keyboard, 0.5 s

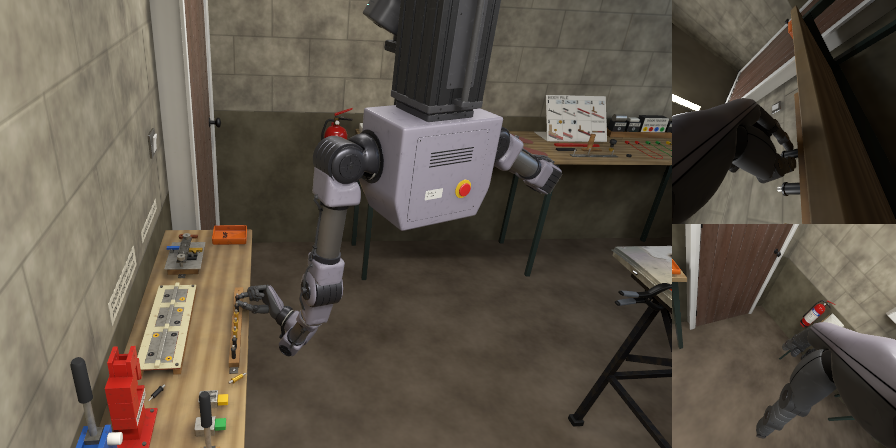R 387 676 1807, 0 100 0, -47 0 89, 96, tips 15 -12 123, 26 105 124, 5 106 125, -16 106 122, -40 102 103. L -247 998 1364, -98 -13 -15, 10 38 -92, 2, tips 15 -34 124, 21 -56 125, 5 -44 67, -12 -41 60, -27 -39 54. Base. Camera 1892, 3 46 89, 100 -5 0

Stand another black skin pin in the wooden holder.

L> f2 thumb -1 5 1 index 0 -4 1 middle 0 0 -1 little 0 0 -1
